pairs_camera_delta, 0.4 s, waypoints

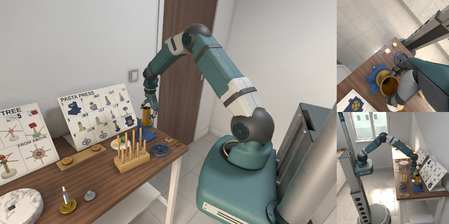R -125 -3 1055, -53 51 68, 58 80 -15, 51, tips 1 13 123, 25 80 125, 6 79 125. Base. Camera 1528, 8 -89 -45

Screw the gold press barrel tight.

position x=+1 y=-1 z=+5 rotation rx=+0.0 ry=+0.2 rz=+0.5 grip=+8 thumb thumb_x=+0 thumb_y=-5 thumb_z=+0 index index_x=+0 index_y=+4 index_z=+0 middle middle_x=+0 middle_y=+5 middle_z=+0 | base forward=+1 left=+0 turn_left=+0.0
